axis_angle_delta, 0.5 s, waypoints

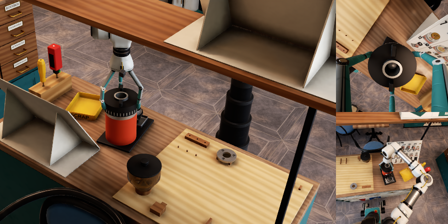R 541 -255 1019, 0 0 -100, 18 -98 0, 126, tips 0 -69 199, 60 36 199, -60 36 200. Base. Camera 1653 625 1991, -70 -42 -58, -55 83 6

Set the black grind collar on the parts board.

position: -0.1 -0.1 0.0; rotation: 0.00 0.00 1.00 73.5; gripper: 11.1; thumb: 0.0 4.1 -0.2; index: -5.1 -3.2 -0.7; middle: 5.3 -3.0 -0.7
base: 0.0 0.0 0.0
